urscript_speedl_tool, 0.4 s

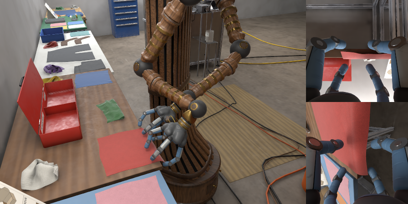R -7 746 788, -66 71 -24, 71 50 -49, 95, tips 0 -57 179, 58 0 179, 0 57 179, -58 0 179. L -58 747 963, -79 54 -28, 60 59 -54, 80, tips 0 50 179, 49 0 179, 0 -50 179, -50 0 179. Base. Camera 1599, -2 51 86, 100 3 0

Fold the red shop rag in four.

speedl(in_tool([-0.022, -0.020, 0.019, 0.00, 0.00, 0.00]), a=5) # right
rq_move(133) # right
set_thumb([0.000, 0.004, 0.000]) # right
set_index([-0.004, 0.000, 0.000]) # right
set_middle([0.000, -0.004, -0.001]) # right
set_ring([0.003, 0.000, 0.000]) # right
speedl(in_tool([-0.019, -0.018, 0.027, 0.00, 0.00, 0.00]), a=5) # left
rq_move(152) # left
set_thumb([0.000, 0.000, 0.000]) # left
set_index([0.000, 0.000, 0.000]) # left
set_middle([0.000, 0.003, 0.000]) # left
set_ring([0.003, 0.000, 0.000]) # left
set_base([0.000, 0.000, 0.000])
